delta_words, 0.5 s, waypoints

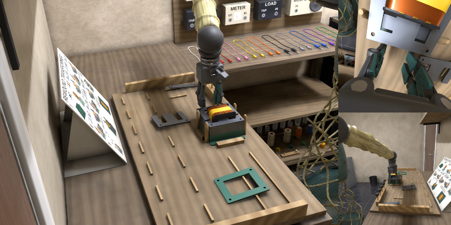R 110 645 1161, 0 100 0, -96 0 -28, 47. Camera 728, -3 51 86, 100 5 0

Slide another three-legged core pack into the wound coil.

R right 5 down 22 near 14 tipaway 0
